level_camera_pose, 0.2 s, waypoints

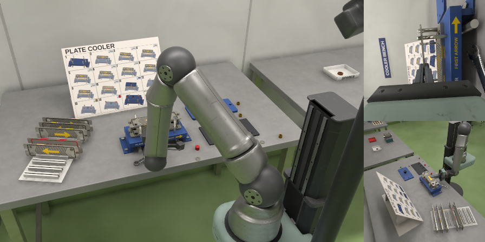R -88 755 1076, -6 3 100, 2 100 -3, 2. Camera 856, 1 57 82, 100 -2 0
R478689519494503600502600497002

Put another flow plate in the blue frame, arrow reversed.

R478692519494514599505599486000
